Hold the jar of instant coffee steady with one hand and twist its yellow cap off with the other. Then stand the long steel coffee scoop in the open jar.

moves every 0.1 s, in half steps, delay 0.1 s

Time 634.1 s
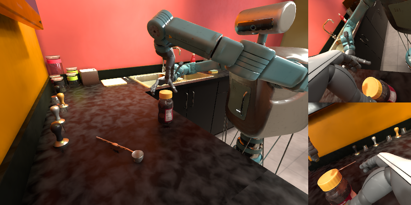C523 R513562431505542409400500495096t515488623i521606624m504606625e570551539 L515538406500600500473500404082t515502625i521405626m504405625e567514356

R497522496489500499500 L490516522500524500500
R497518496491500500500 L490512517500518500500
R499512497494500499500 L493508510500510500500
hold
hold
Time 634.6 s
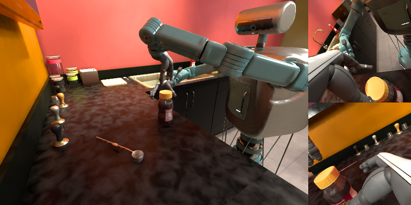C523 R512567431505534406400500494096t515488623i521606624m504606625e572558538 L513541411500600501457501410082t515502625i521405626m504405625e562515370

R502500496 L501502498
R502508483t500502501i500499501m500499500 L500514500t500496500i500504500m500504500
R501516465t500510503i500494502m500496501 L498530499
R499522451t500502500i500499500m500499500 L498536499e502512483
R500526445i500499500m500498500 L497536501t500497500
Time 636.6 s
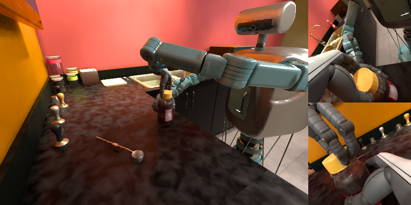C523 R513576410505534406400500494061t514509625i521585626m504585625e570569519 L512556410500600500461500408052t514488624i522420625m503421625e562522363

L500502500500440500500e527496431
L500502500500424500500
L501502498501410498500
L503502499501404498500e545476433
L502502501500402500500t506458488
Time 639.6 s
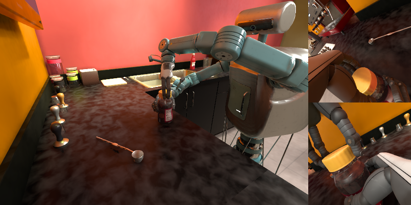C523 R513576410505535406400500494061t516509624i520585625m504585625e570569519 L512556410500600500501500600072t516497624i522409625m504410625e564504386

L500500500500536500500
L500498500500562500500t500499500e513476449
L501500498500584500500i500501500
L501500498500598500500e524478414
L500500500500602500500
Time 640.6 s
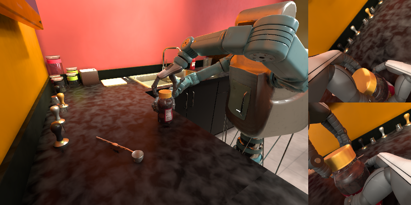C523 R512576410505535406400500494061t515509624i520585625m504585625e570569519 L512556410500600500599500511064t515493624i521414625m505414625e574501351

L500500500500526500500t500495500i500505500m500505500
Lt500496500i499500500m500505500
Lt500501500i500501500m499500500
L500500500501488498500t501487499i500509499m500503499
L500500500501464498500t502471495i500519497m500509498
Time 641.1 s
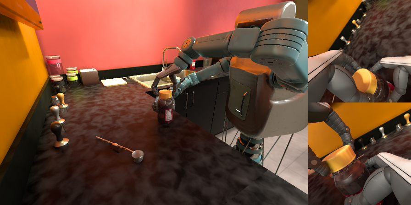C523 R512576410505535406400500494061t515509624i520585625m504585625e570569519 L512556410500600500600500494058t515490624i521417625m504417626e576503346

L500500500498436499500t503459489i499527495m500514497
L500500500498414499500e478470574
L500500500500402500500t503459489i499529494m501516497
L500500500499398502500
L500500500500396500500t503460488e474500596
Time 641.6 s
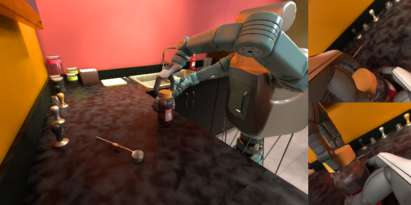C523 R513576410505535406400500494061t515509624i520585625m504585625e570569519 L512556410500600500580499561053t515487624i523419625m504419625e571498361

L500500500500396500500
L502500501498406499500
L502500501498422499500
L500496500500446500500
L500488500500474500500
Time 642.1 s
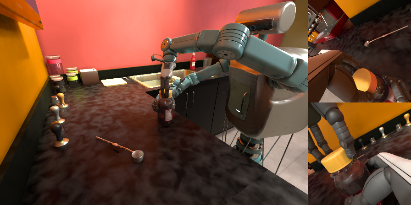C523 R512576410505535406400500494061t515509624i520585625m504585625e570569519 L512556410501600500507500600053t515487624i523419625m504419625e565502383

L502486501
L500490500
hold
hold
hold
L501478498
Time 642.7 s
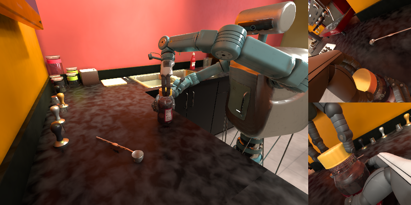C523 R512576410505535406400500494061t515509624i520585625m504585625e570569519 L512554410501600500501500600053t515487624i523419625m504419625e565503386

L502458492499504502500t504459487i497528493e517468497
L511462463499512502500e524452463
L519482432500522500500e527456420
L524502409501530498500e532472387
L525518401501534498500e536486380
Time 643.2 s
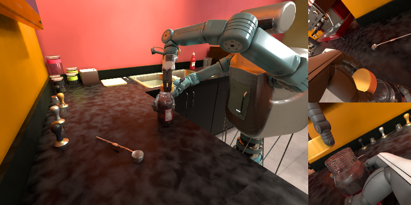C523 R512576410505535406400500494061t515509624i520585625m504585625e570569519 L514547403500600500510500600053t515487624i522419625m504419625e569495378

L525536410500536500500e539498386
L523556420500538500500
L519576434500538500500
L517588442501536498500
L516590448501534498500
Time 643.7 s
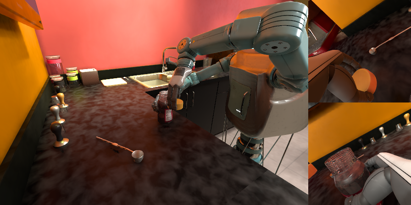C523 R512576410505535406400500494061t515509624i520585625m504585625e570569519 L521559380500600500543500590053t515487624i522419625m504419625e578497348

L514584451500532500500e524558432
L511574459500528500500e522562440
L509560467500524500500e521558452
L507546477499516502500e519540465
Re498494504 L504534482499510502500e512526479
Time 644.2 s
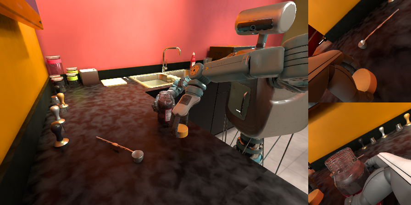C523 R512576410505535406400500494061t515509624i520585625m504585625e570569519 L524580368501600500567499575053t515487624i522419625m504419625e585512331

L503528488500508500500
L502526492
L502526496500502500500t505459488m501515496
L500522500
L500514500
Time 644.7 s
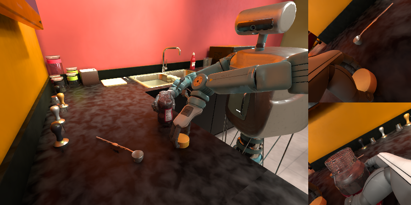C523 R512576410505535406400500494061t515509624i520585625m504585625e570568520 L525588365500600500571500570053t515487624i522419625m504419625e586517328

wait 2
Lt503468493i498521496m501511498
Lt501489499i499507499m500504499
Lt500501500i500499500m500499500
Lt500501500m500499500
Lt500501500i500498500m500498500
Lt500501500i500498500m500498500
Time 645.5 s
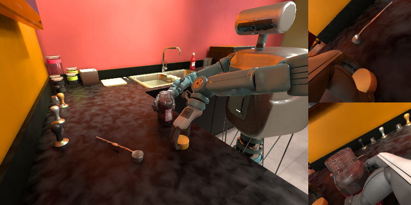C523 R513576410505534406400500494061t515509624i520585625m504585625e570568520 L525590365500600500571500570057t516490624i522418625m504418625e586518328

L500498500t500506499i500494500m500494500
L500478500t500511499i500489500m500489500
L500456500t500509500m500489500
L500444500t499504500i499496500m500495500
L500444500i499501500m501500500
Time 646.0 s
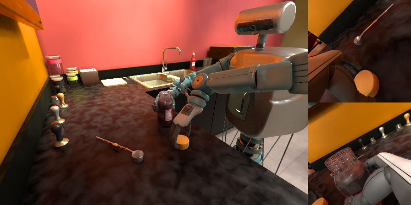C523 R512576410505535406400500494061t515509624i520585625m504585625e570568520 L525584365500600500571500570078t516500624i522406625m504407625e588515327

L500464500t500499500m500502500
L500486500
hold
Lt500499500
L496500498t500495500i500503500m500503500
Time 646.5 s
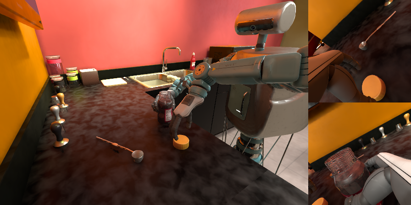C523 R512576410505535406400500494061t515509624i520585625m504585625e570568520 L525577365500600500571500570076t515499624i521408625m504408625e589514327

Ri501473495m499485498 L482500491500504500500t500493500i500506500m500505500
L464500483500508500500t500493500m500505500
L449498473500510500500i500505500m500505500
L435496469500512500500t500492500i500504500m500502500
L424496464500514500500t500499500i500502500m500502500
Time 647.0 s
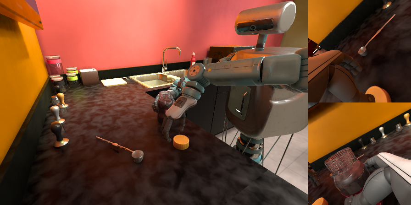C523 R512576410505535406400500494061t515509624i522585625m504585625e570568520 L516577360501600500575500566062t516491624i521415625m504414625e588515327

L417496460499516502500e479504516
L416496458499516502500e477502520
L420496459499516502500
L428496465499514502500
L439496471499512502500
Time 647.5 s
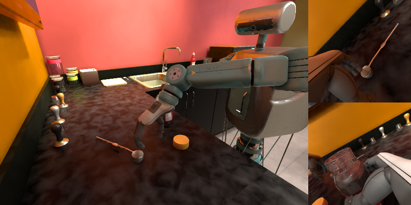C523 R512576410505535406400500494061t515509624i522585625m504585625e570568520 L494576349501600500584499554060t515490624i521416625m504415625e582516332

L453498477499508502500
L466498484501506503500
L480500490
hold
L500500500
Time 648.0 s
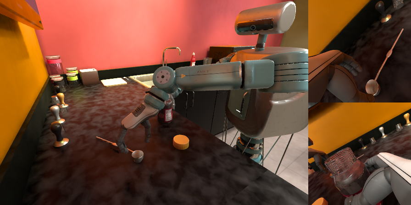C523 R512576410505535406400500494061t515509624i522585625m504585625e570568520 L485576345500600500587500549060t515490624i521416625m504415625e577519337

Rt505541490i499473495
L501502498t500497500i500503500m500503500
L502516501i500502500m500501500
L502532501t500493500i500504500m500502500
L502540501t500499500i500501500
L502540501t500496500i500503500m500502500e497510501
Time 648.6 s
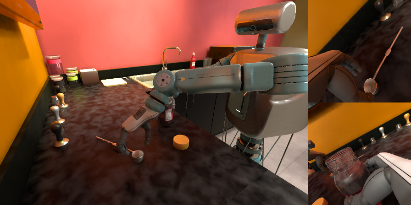C523 R512576410505535406400500494061t516509624i521585625m503584625e570568520 L485579345500600500587500549055t515487624i521418625m504417625e577521336

L504536502t500499500m500502500
L501530503t500496500i500505500m500505500
L502520501t500496500i500505500m500505500
Li500505500m500505500
L500500500t500497500i500505500m500505500
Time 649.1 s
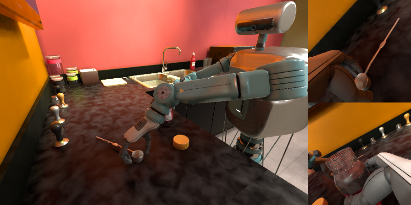C523 R512576410505535406400500494061t516509624i521585625m503584625e570568520 L486588345500600500587500549044t516482624i521424625m504422625e576524336

Lt499497500i500505500m500505500
Lt499497500i501505500m500505500
L503496499500502500500t500497500i501505500m500505500
L509490495500504500500t500497500i500505500m500505500
L518486491500508500500t500497500i500505500m500505500
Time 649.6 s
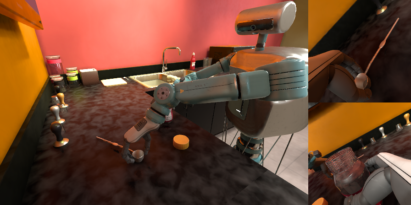C523 R512576410505535406400500494061t516509624i521585625m503584625e570568520 L486588345500600500587500549033t515479624i521431625m504429625e576524336

L531488486500512500500t500501500i499500500m500505500
L543492479500516500500i500499500m500505500
L554496475501522498500m500502500
L560500471501524498500t500494499i500504499m500500499
Rt503541490m501485497 L560500471500524500500t501489499i500507499m500501499e565506452
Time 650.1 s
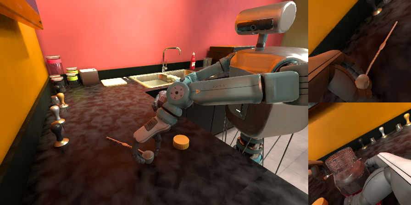C523 R512576410505535406400500494061t516509624i521585625m503584625e570568520 L495585341500600500593500537031t515480624i521432626m504435626e586523326

L557502474500522500500t501487498i500509498m500502499e561502461
L546506478501518498500t500490498i500507498m500503499e552506470
L535508482501514498500t500494499i499506499
L526512488500510500500
L514510494500506500500t500493499
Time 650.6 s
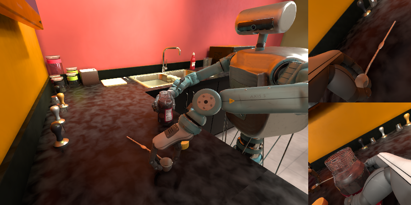C523 R513576410505535406400500494061t515509624i521585625m504584625e570568520 L509586334500600500598500519028t515477624i521434625m504434625e601525316

L506508496
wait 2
Lt500493499i500504499
Lt500497500i500502500m500501500
Lt500501500i500499500m500499500
Lt500501500
Lt500502500i500498500m500498500
Lt500502500i500497500m500497500
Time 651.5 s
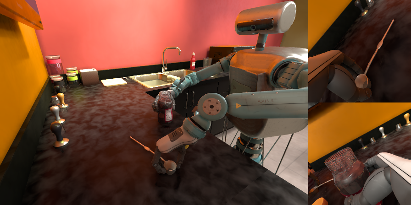C523 R512576410505535406400500494061t515509624i521585625m504584625e570568520 L511588333500600500599500516030t515479624i521434626m504434625e603526315

Lt500504500i500496500m500496500
Lt500507500i500490500m500491500
Lt500504500m500492500
Lt500501500
hold
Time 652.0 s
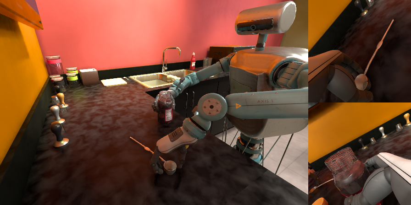C523 R512576410505535406400500494061t515509624i521585625m504584625e570568520 L511588333500600500599500516046t515485624i521424626m504424625e603526315

hold
L502498501
L502484501t500504500i500496500m501495500
L500462500
L500446500
L500440500
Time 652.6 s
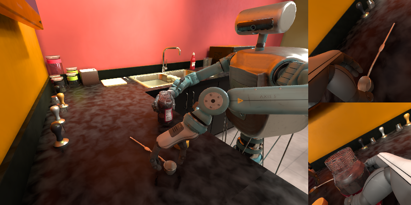C523 R512576410505535406400500494061t515509624i521585625m504584625e570568520 L511583333500600500599500516053t515487624i521419626m504419625e604525315

L500458500
L500482500
L500498500
hold
hold
Lt501502500i500497500m500502499
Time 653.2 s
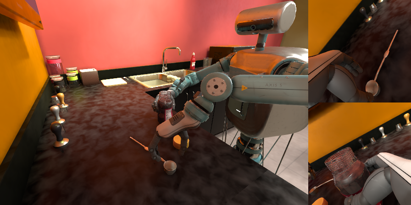C523 R512576410505535406400500494061t515509624i521585625m504584625e570568520 L511575333500600500599500516054t515488624i521419626m505418625e605524315

Lt500508501i498491501m500515493
Lt500516501i496483500m500529477
Lt500521499i495480498m501534462
Lt500517497i496486497m502523462
Lm501509476
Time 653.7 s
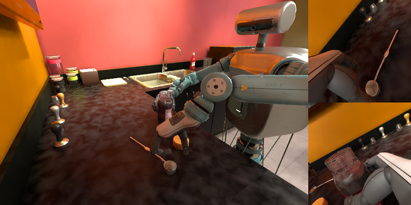C523 R512576410505535406400500494061t515509624i521585625m504584625e570568520 L511575333500600500599500516065t515506625i517399625m505452595e605524315

Lt500504499i499497499m501502490
Lm500501494
Lm500500495
Lt500493502i500502501
L494500508498496499500t500488502i500508502
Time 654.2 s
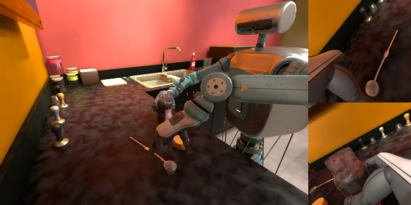C523 R512576410505535406400500494061t515509624i521585625m504584625e570568520 L511576333500600500599500516072t515512623i515394624m506457575e605524315

L485502517498492499500i500511502
L479504525498488499500t500490499i500512501
L475506528496486498500t500492495i500512494
L472506531496484498500t500491490i500510490e457482530
L467506535496482498500t500488484i500511484e450480534
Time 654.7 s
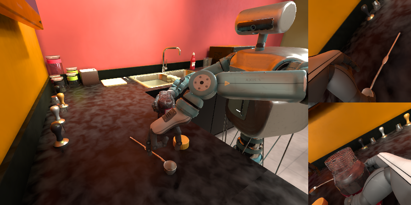C523 R512576410505535406400500494061t515509624i521585625m504584625e570568520 L506577339501600498597499526045t515495622i515413623m506457574e598522318

L465506541496480498500t501490486i501510487e445484540
L463510544495478497500t501489491i501510492
L460510545494478499500t501494498i500499501
L460508547496478500500t500496499i500503499m500500499
L461508544496478498500t500497499i500505499m501500500
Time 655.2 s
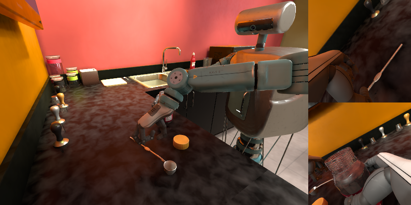C523 R512576410505535406400500494061t515509624i521585625m504584625e570568520 L496579350504600494590499544025t517480607i516424610m506457574e583518330

L462508542495478497500i501507498m500500501
L466506539496480498500m500500501
L470506534496484500500t500499500
L475506528496486500500
L479504525498488499500i500502500m500500499
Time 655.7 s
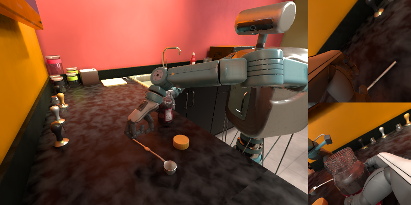C523 R512576410505535406400500494061t515509624i521585625m504584625e570568520 L486581361507599491579500561018t516477607i517430608m506457575e568520349

L482504523498490499500t501498499i501504499m500500498
L486502515498492499500t501499500i500499500m500500499
L491502509i500498500m500500501
Lm500500501
L500500500499500502500
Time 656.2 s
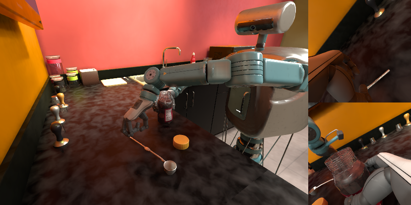C523 R512576410505535406400500494061t515509624i521585625m504584625e570568520 L483582364509599491575499566017t517476606i517431608m506457574e565521356

hold
hold
L500518500t500498500i500502500e496504505
L498536499t500495500i500505500e495512506
L498540499
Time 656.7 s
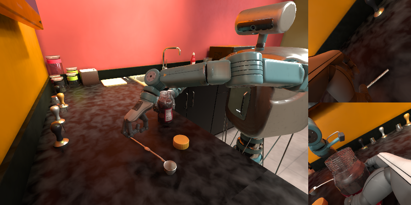C523 R512576410505535406400500494061t515509624i521585625m504584625e570568520 L483584364508599491575500566016t517475607i517431608m506457574e565521356

L500532500i500505500
L500526500t500498500i500504500
L500524500
L500522500t500498500i500502500
L500518500t500501500
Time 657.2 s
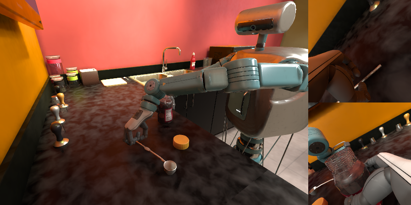C523 R512576410505535406400500494061t515509624i521585625m504584625e570568520 L483592364508599491575500566008t517470607i518437608m506457574e564526357

L500510500t500499499i500503499m500500499
Lt500499500i500501500m500500501
L500500500t500499499i500501499m500499500
Lt501497499i501503499m500500498
Lt500496500i500505500m500499500
Li500504501m500500501
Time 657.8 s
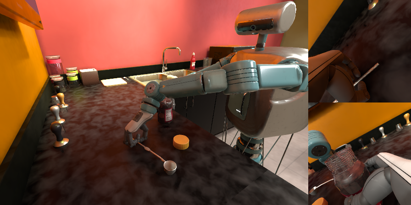C523 R512576410505535406400500494061t515509624i521585625m504584625e570568520 L483594364508599491575500566005t517468606i518439607m506456573e563527357

Lt500497501i500504501
Lt500497500i500505500
Li501505500
Rt502541490m499485497 Lt500497500i501504500
Lt500500499i500501499
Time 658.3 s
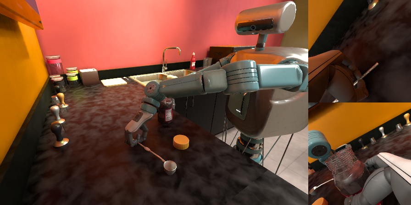C523 R512576410505535406400500494061t515509624i521585625m504584625e570568520 L483594364508599491575500566000t517464607i519446608m506456574e563527357

Lt500499498i500502497m500500497
hold
Lt501496498i501504498m500500497
Lt501496499m500500497
Lm500500497
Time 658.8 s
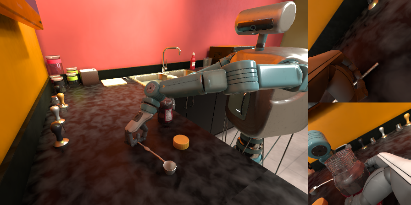C523 R512576410505535406400500494061t514509624i521585625m503584625e570568520 L483594364508599491575500566000t517464606i519447607m506456571e563527357

Lm500500497
Lm500500497
L500498500
L500494500504500502500
L500486500508500506500
